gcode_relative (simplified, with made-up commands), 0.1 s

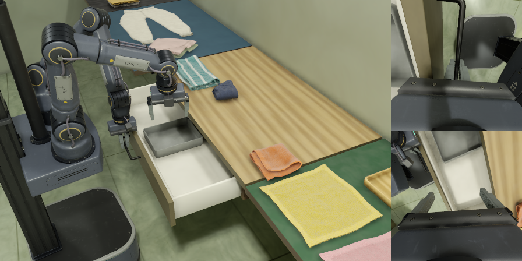R 386 -328 289, 8 19 -98, 93 -37 0, 110. L 271 -92 44, -5 0 -100, -99 12 5, 10. Base. Camera -71 -1370 1032, 38 71 -59, 87 -50 -4

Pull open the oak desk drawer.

T2 G91 G1 X0.0 Y0.0 Z0.0 A0.0 B0.0 C0.0 S27.9
